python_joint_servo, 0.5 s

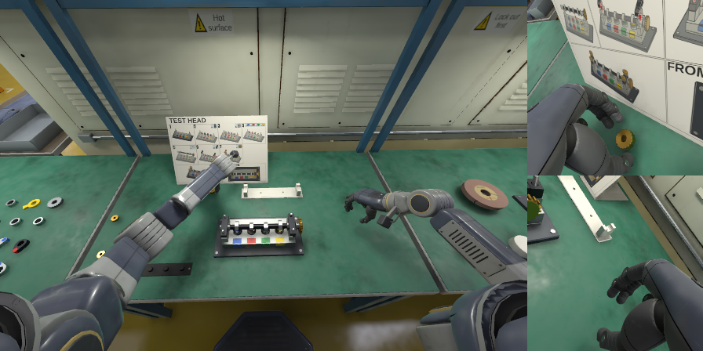R joints 89 64 -101 97 77 -49 -24, 448 -331 113, 0 0 -100, 86 51 0, 40, tips 15 20 124, 24 74 125, 7 74 125, -10 40 66, -21 39 60. L joints 11 51 -59 44 5 -80 93, 634 216 33, 0 0 -100, -50 -87 0, 40, tips 15 -19 125, 24 -74 125, 6 -74 125, -10 -40 66, -21 -39 60. Torso joints 652. Base. Camera 112 -3 711, 66 -1 -75, -2 -100 0
right.servo_j([1.547, 1.122, -1.758, 1.695, 1.346, -0.850, -0.417])
right.gripper.move(0.040)
right.move_thumb(0.015, 0.020, 0.124)
right.move_index(0.024, 0.074, 0.125)
right.move_middle(0.007, 0.074, 0.125)
right.move_ring(-0.010, 0.040, 0.066)
right.move_little(-0.021, 0.039, 0.060)
left.servo_j([0.191, 0.893, -1.021, 0.774, 0.082, -1.399, 1.624])
left.gripper.move(0.040)
left.move_thumb(0.015, -0.019, 0.125)
left.move_index(0.024, -0.074, 0.125)
left.move_middle(0.006, -0.074, 0.125)
left.move_ring(-0.010, -0.040, 0.066)
left.move_little(-0.021, -0.039, 0.060)
torso.move(0.652)
base.move(0.000, 0.000, 0.000)

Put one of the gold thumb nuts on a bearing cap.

right.move_thumb(0.015, 0.019, 0.124)
right.move_index(0.024, 0.075, 0.125)
right.move_middle(0.006, 0.074, 0.125)
left.servo_j([0.167, 0.884, -1.017, 0.708, 0.074, -1.343, 1.640])
left.gripper.move(0.022)
left.move_thumb(0.015, -0.027, 0.125)
left.move_index(0.024, -0.067, 0.125)
left.move_middle(0.006, -0.067, 0.125)
left.move_ring(-0.010, -0.040, 0.067)
